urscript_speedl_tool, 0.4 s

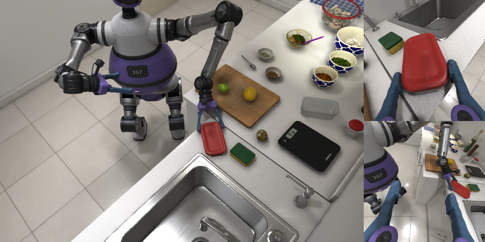R -292 820 790, 70 53 48, 57 -1 -82, 100. L 73 1061 716, 12 53 -84, -99 0 -14, 98. Camera 1083, -5 81 58, 100 6 0

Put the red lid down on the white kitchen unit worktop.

speedl(in_tool([0.000, 0.000, 0.000, 0.00, 0.00, 0.00]), a=5) # right
rq_move(0) # right
speedl(in_tool([-0.005, 0.000, -0.027, 0.00, 0.00, 0.00]), a=5) # left
rq_move(0) # left
